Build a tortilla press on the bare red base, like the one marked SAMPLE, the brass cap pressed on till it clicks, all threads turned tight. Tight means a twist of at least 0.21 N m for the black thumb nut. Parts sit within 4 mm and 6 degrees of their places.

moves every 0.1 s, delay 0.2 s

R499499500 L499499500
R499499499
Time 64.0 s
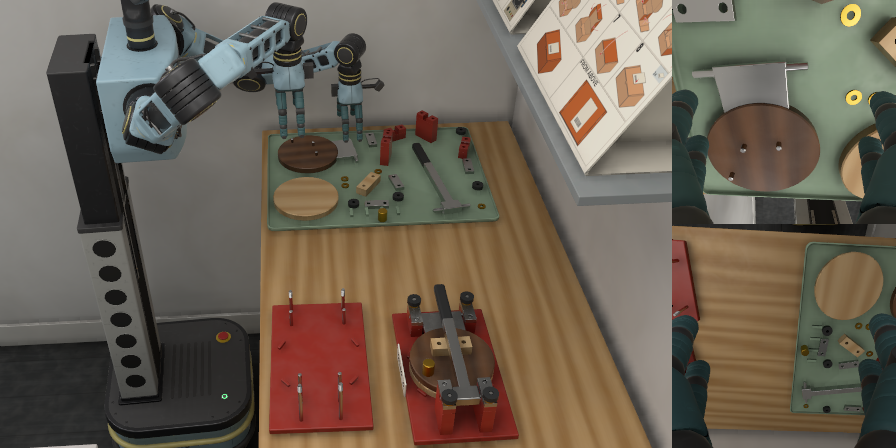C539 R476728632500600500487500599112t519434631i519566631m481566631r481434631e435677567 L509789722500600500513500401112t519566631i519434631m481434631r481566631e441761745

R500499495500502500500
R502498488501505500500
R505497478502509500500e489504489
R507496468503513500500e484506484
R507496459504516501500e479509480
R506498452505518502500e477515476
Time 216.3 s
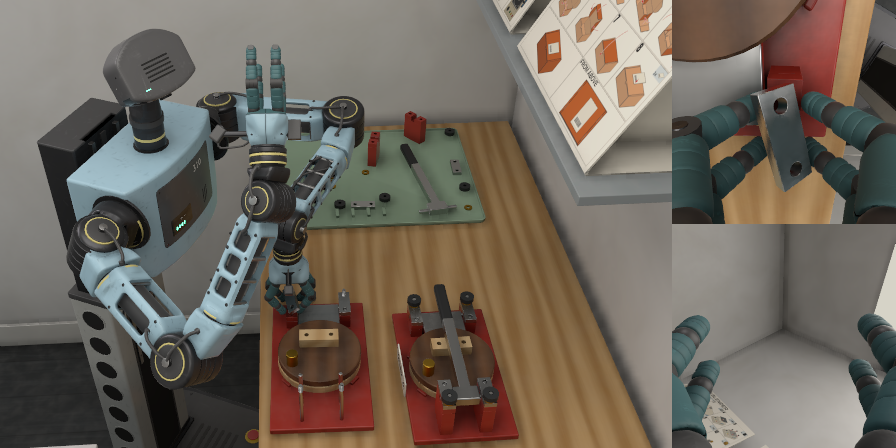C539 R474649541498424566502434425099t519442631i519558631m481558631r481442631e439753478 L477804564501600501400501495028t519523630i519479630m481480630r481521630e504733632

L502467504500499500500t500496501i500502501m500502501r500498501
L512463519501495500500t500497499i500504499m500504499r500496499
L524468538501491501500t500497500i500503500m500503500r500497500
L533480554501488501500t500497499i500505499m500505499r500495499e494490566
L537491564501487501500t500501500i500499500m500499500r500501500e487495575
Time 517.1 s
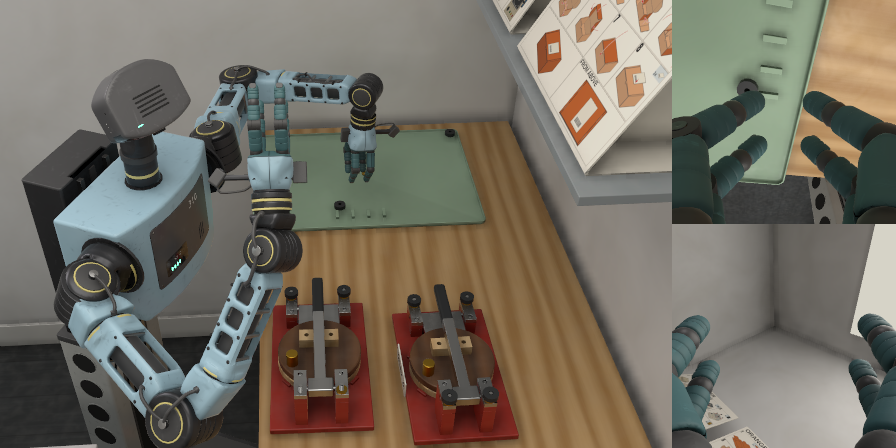C539 R477649511497425566503434425099t519442631i519558631m481558631r481442631e443752447 L514783662492600496527498404025t518520631i519479631m481480631r481521631e442735674

L504499577502479501500e514498499
L504502575501480501500e520499497
L503519563501483501500
L502536548502487501500
L500545529
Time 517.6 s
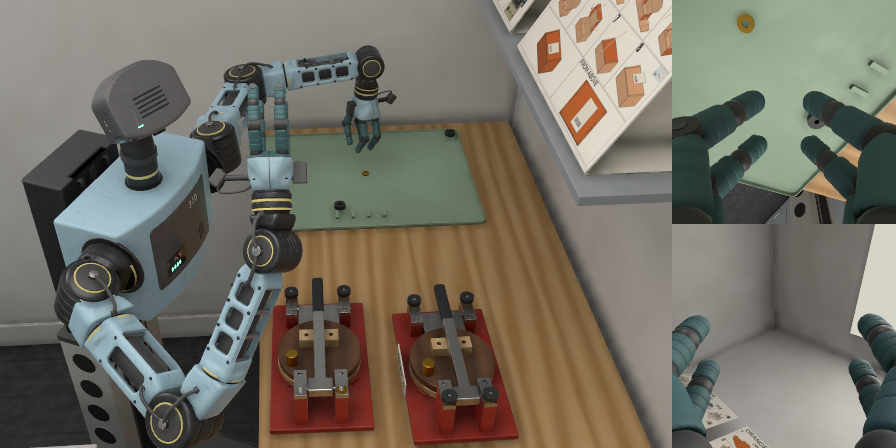C539 R477649511497425566503434425099t519442631i519558631m481558631r481442631e443752447 L516785694491599493555498416025t518520631i519479631m481480631r481521631e448734674

L499542514
L498528504502499499500
L498513501
hold
hold
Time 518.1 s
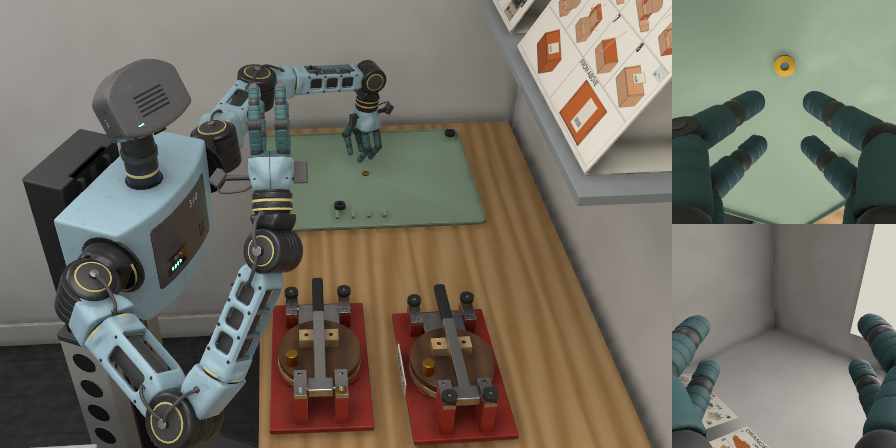C539 R477649511497425566503434425099t519442631i519558631m481558631r481442631e443752447 L516800702491599494560501420025t518520631i519479631m481480631r481521631e452735673

hold
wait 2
L499499498
hold
L498499498
hold
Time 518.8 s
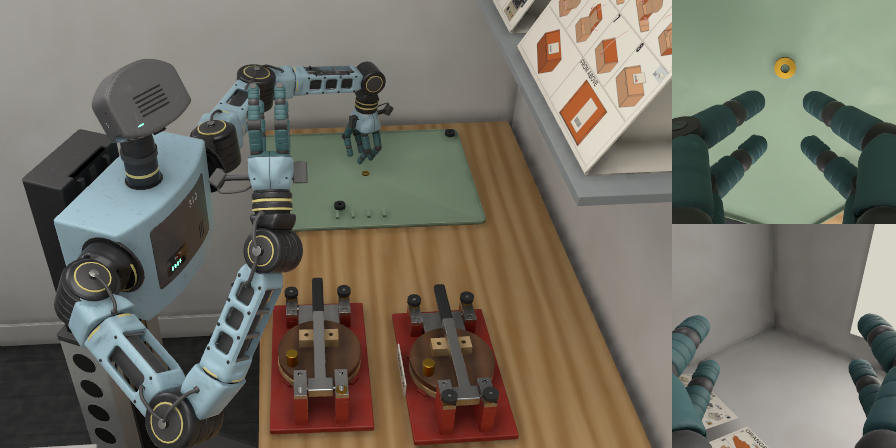C539 R477649511497425566503434425099t519442631i519558631m481558631r481442631e443752447 L516800702492599494560501420025t518520631i519479631m481480631r481521631e452735673

hold
hold
L499512499
L499524499
L499531500
L499530500
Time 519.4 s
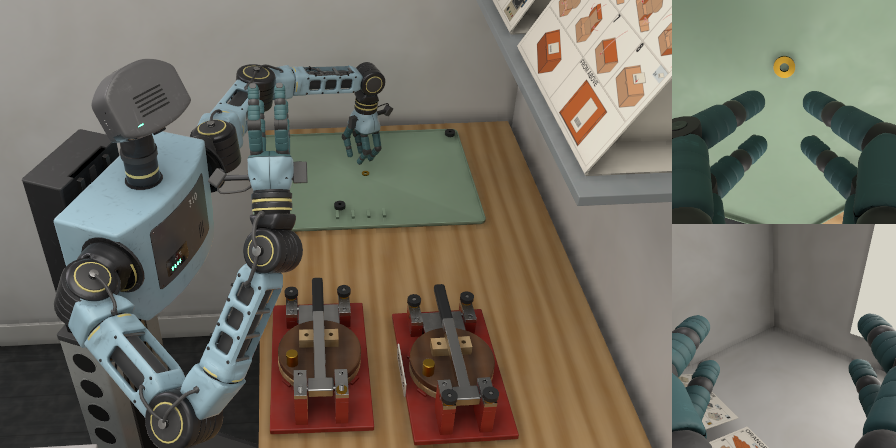C539 R477649511497425566503434425099t519442631i519558631m481558631r481442631e443752447 L516802701491599494560500420025t518520631i519479631m481480631r481521631e452735673

L499524500
L499517500t500495500i500504500m500505500r500496500
L498509500
Lt500495500i500504500m500505500r500496500
Lt500495500i500504500m500505500r500496500
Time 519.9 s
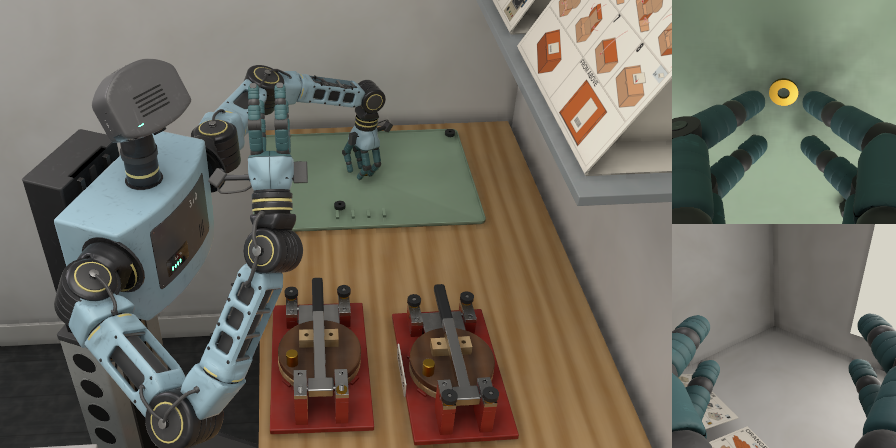C539 R477649511497425566503434425099t519442631i519558631m481558631r481442631e443752447 L516814702491599494560501420021t518518631i519481631m481481631r481519631e456735672

Lt500495500i500504500m500505500r500496500
Lt500495500i500504500m500505500r500496500
Lt500495500i500504500m500505500r500496500
Lt500495500i500504500m500505500r500496500
Lt500495500i500505500m500505500r500496500
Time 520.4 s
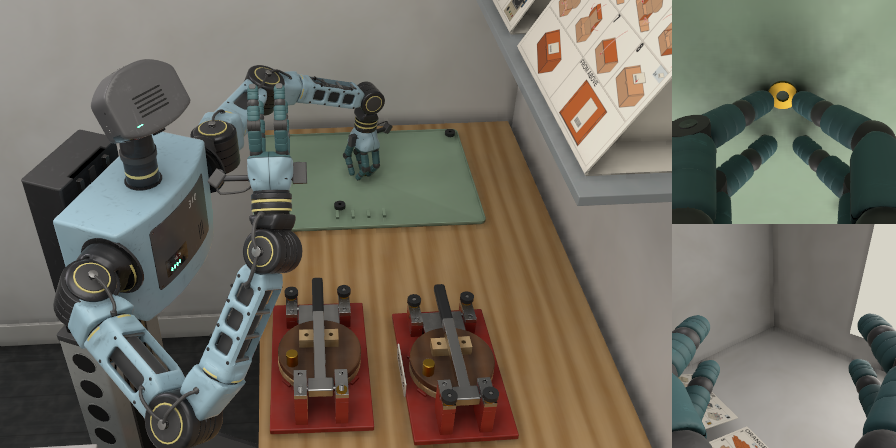C539 R477649511497425566503434425099t519442631i519558631m481558631r481442631e443752448 L516814701492600494560500420010t518512631i519486631m481489631r481514631e456735672

Lt500495500i500505500m500505500r500496500
Lt500499500i500505500r500496500
Lt500501500i500499500r500496500
L499502500499500501500r500495500
Lt500495498i500506498m500506497r500496498
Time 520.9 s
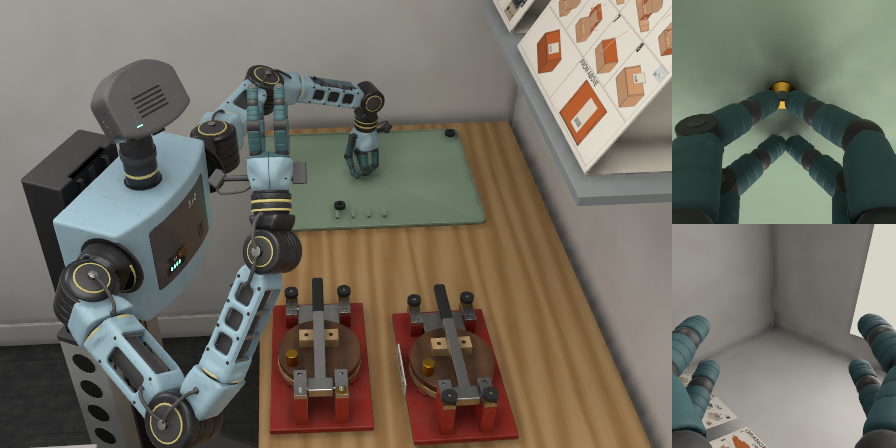C539 R477649511497425566503434425099t519442631i519558631m481558631r481442631e443752448 L516814702492600495560500420003t518509631i519490631m481494632r481508631e456735672

Lt500492497i500511496m500511495r500491495
Lt500490496i500515494m500514493r500488493
hold
hold
hold
